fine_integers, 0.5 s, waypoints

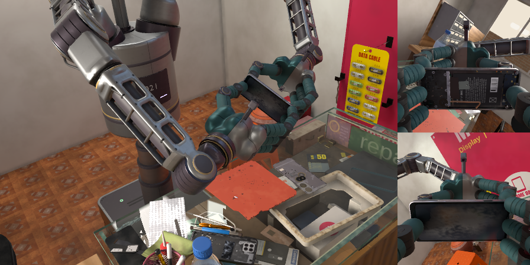R 735 61 1167, -37 93 0, 80 31 -51, 124, tips 0 -79 232, 37 74 234, 0 74 234, -37 73 234. L 715 116 1165, 39 -92 0, -79 -33 51, 125, tips 0 82 232, 37 -71 235, 0 -71 235, -37 -71 235. Camera 1408 -581 1659, -72 45 -52, 57 81 -9
73483,6066,116660,-12157,-10389,-5153,12409,0,-7868,23169,3685,7369,23449,0,7371,23439,-3685,7321,23447,71525,11647,116498,16018,-5267,11063,12479,0,8193,23173,3685,-7109,23489,0,-7116,23466,-3685,-7111,23487

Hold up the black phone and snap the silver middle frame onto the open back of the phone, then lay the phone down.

73425,5980,116784,-12123,-10399,-5188,10946,0,-6070,23156,3685,6388,23438,0,6392,23430,-3685,6348,23436,71468,11708,116514,16011,-5258,11057,15090,0,9296,23228,3685,-9071,23446,0,-8977,23419,-3685,-9023,23443
